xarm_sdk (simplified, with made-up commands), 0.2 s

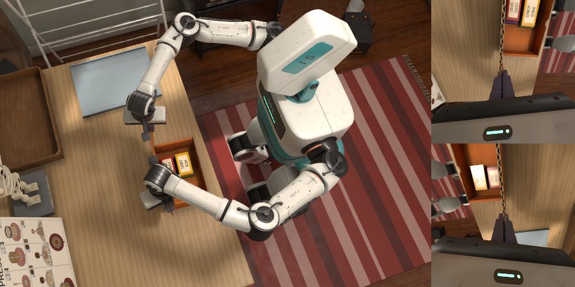R 529 -108 185, -5 -11 -99, 96 -29 -1, 2. L 545 180 185, -3 11 -99, -99 -16 1, 2. Base. Camera 547 502 1588, -14 -32 -93, -95 32 4
right.set_servo_cartesian([528.6, -107.7, 184.5, -179.1, 6.7, 73.0])
right.set_gripper_position(13)
left.set_servo_cartesian([544.6, 179.8, 184.8, 179.1, 6.7, -81.0])
left.set_gripper_position(13)
base.move(0.0, 0.0, 0.0)

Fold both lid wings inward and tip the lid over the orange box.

right.set_servo_cartesian([527.7, -109.6, 185.5, -179.7, 6.3, 63.9])
right.set_gripper_position(0)
left.set_servo_cartesian([543.4, 173.7, 185.8, 179.9, 6.8, -71.9])
left.set_gripper_position(0)
